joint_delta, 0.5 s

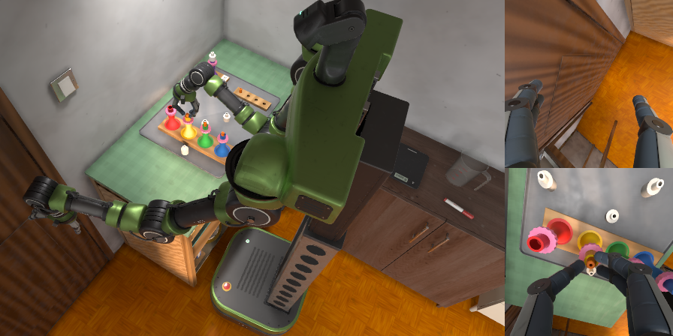R joints 9 7 109 18 -80 154, 550 -261 159, 0 -1 -100, -94 -33 1, 14, tips 0 -14 145, 12 17 146, -12 18 147. L joints 12 35 64 0 -111 0, 707 354 145, 47 10 -88, -86 -18 -48, 126, tips 0 75 145, 12 -74 147, -12 -74 147. Torso joints 718. Base. Camera 4 596 1325, 14 -53 -84, -92 -39 9

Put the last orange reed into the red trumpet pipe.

R608503518560446417515t500490500i500506500m500505500 L500500501500500500500 B500500500
